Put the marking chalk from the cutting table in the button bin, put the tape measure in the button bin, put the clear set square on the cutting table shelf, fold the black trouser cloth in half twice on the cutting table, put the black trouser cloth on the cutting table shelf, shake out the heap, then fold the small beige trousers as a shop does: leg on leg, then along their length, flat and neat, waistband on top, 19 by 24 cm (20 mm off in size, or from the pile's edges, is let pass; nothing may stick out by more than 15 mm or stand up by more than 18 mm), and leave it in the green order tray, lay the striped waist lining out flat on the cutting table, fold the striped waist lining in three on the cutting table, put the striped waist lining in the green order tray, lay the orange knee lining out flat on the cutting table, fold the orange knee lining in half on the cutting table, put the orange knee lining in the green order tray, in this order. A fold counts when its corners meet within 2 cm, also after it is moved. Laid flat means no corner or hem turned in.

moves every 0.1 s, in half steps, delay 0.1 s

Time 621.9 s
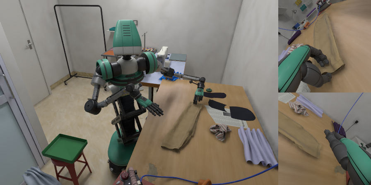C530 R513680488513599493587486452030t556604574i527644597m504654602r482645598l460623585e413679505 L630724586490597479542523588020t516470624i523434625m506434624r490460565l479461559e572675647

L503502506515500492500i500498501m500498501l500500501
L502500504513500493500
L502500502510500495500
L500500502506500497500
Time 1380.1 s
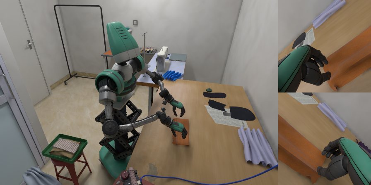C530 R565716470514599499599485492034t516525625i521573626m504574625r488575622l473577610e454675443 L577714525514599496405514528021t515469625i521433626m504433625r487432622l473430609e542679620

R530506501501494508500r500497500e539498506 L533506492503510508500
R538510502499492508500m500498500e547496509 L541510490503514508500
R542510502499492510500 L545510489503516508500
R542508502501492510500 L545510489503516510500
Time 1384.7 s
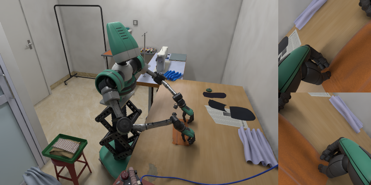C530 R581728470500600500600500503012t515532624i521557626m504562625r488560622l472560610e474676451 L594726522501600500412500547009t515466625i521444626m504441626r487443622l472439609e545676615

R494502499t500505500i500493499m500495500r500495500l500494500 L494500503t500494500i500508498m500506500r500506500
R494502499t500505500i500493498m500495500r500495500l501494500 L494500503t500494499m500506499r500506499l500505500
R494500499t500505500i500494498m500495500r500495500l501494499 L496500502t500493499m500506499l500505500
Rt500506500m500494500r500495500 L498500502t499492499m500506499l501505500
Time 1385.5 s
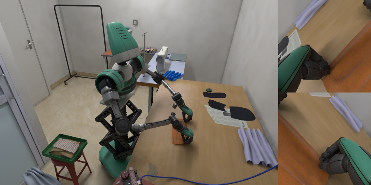C530 R579728470501600500600499503000t515537625i521552626m504552627r488548622l473549609e472676450 L593726522501600500412501547000t515461626i521451625m503449627r487452621l473450609e545676616

Rt502525491i499488495m500495496 Lt502472489i498514494m501510495
Rt503526489i499486494m501493496
Rm501492496 L500502500
hold
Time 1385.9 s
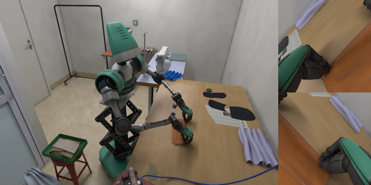C530 R579728470501600500600499503000t515538625i522552626m503554626r488547622l473549609e472676450 L593726522501600500412501547000t515457625i523452625m503450626r487452621l473451609e545676616

hold
R500498500 L500500502
R500494500 L500496502
R500488498 L500490502
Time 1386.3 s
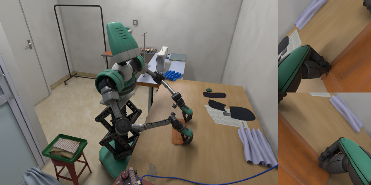C530 R578728470500600500600500503000t516539625i524552626m504554626r488547622l473549609e472676450 L593726522501600500412501547000t513452624i524453625m503453625r487452621l473451609e545676616

R498482498 L498482500t504482492
R496480500 L498478500t504481492
R498480502 L498480500
R498484502 L498484500
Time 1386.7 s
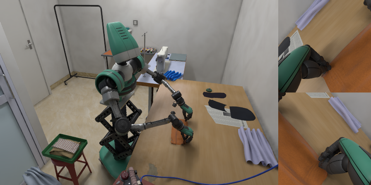C530 R578724470501600500600499503000t516539625i524552626m504554626r488547622l473549609e471676449 L592722523501600500412500547000t514450623i524453625m503454625r487452621l473451609e546675616

R498490502 L498488500
hold
R500498500
Lt501505501i497497501m501496501r500497500l500498500
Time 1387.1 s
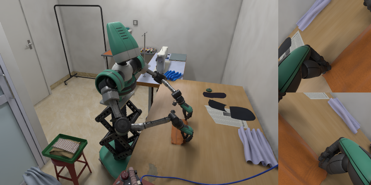C530 R578722470500600500600500503000t516539625i524552626m504554626r488547622l473549609e471675448 L592720523501600500412500547000t514450624i524453625m503454625r487452621l473451609e546675617

Lt501506501l500496500
Li498497501
Lt500506500m500497500
Lm499497501
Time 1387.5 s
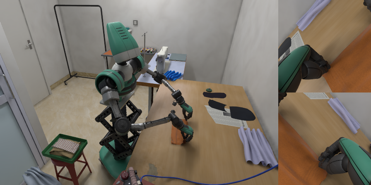C530 R578722470500600500600500503000t516539625i524552626m504554626r488547622l473549609e471675448 L592720523501600500412500547000t514452623i522449626m504452625r487450621l473448609e546675617

Lt500505500i501500500
Lt500503500i501501500
Lt500503500i501500500
Lt499503500
hold
Lt499502500i501499500m498497501
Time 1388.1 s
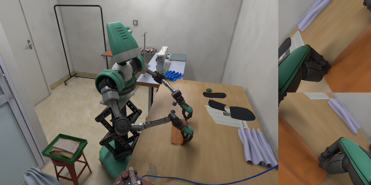C530 R578722470500600500600500503000t516539625i524552626m504554626r488547622l473549609e471675448 L592720523501600500412500547000t514453621i523450626m503452624r487450621l473447609e546675617

R500502500 L500500500t499507501i501495501m498493502r500496501l499496501
R500506500 L500502500t498519503i502485503m498482504r500488501l497488502
R500510500 Lt499530502i501475502m498476503r500477501l499477501
R500512500 L500502500t500527501i500478501m499481501
R498512500 L500502500t501516500i499484499m500488499
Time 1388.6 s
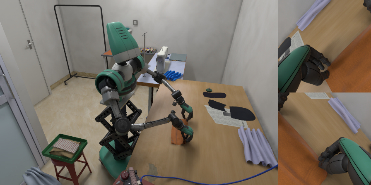C530 R578724470501600500600499503000t516539625i524552626m504554626r488547622l473549609e471675449 L592721523501600500412500547018t512469624i525436628m501436628r487438622l470436611e546675617

R498510500 L500504500i498493498m500492499r501495499l502493499
R500506500 Lt501501500i498498498m500495499r501495499l501496499
Li498500499m500497499
R500500500 Lt501499500
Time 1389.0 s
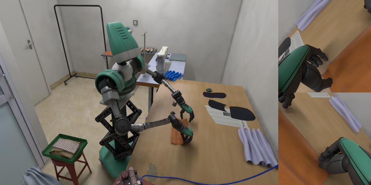C530 R578726470500600500600500503000t516539625i524552626m504554626r488547622l473549609e471676449 L592721522501600500412500547048t513485623i523422626m501422627r488425622l472421610e546675616

Lr500499500
Lt501500501i499501500
Rt501519492i497492496m501496497r499504501l498504501 Lt501500501m501501500
Rt500500498i498506500m500509499r499517501l497514502
Rt499482499i499523501m500520499r499527500l499526501
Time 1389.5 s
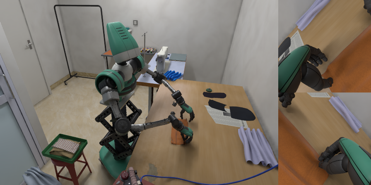C530 R578726470500600500600500503000t516539625i523553626m504555626r487549622l472551609e471676449 L592721522501600500412500547048t514484624i522422626m501421626r488423622l472421609e546675616

Rt500476500i499520500m500518500r499525499l502526499 Lm501500500
Ri499516499m500515500r501515499l502516499 Li500500499
Rt500490500i499508499m500507500r501507499l502508499 Lm501500499
Lt501499500m502501499
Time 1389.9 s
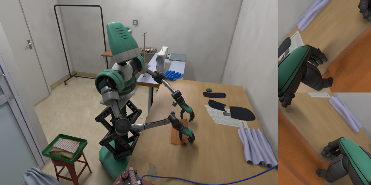C530 R578726470500600500600500503041t515518624i521573626m504575625r487576622l472578610e471676449 L592721523501600500412500547047t514484624i521423626m503422626r488422622l472421609e546675616

L498500500
Lm501501500
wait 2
R500498500 L500500500
hold
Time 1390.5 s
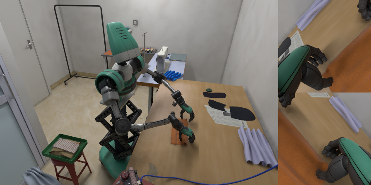C530 R578726470500600500600500503046t515516624i521577626m504577625r487578621l473580609e471676449 L592722523501600500412500547046t515484624i521423625m504423625r488422622l472421609e546675617

R500496500 L500502500
hold
hold
R500498500 L500500500
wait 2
R498498500 L500502500
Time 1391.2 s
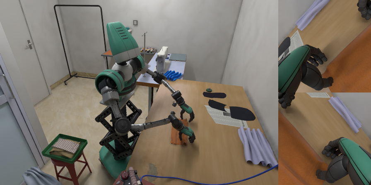C530 R578725470501600500600499503046t515516624i521577626m504577625r487578621l473580609e471676449 L592722522501600500412500547046t515484624i521423625m504423625r488422622l472421609e546675616

R498496500
hold
hold
R500498500
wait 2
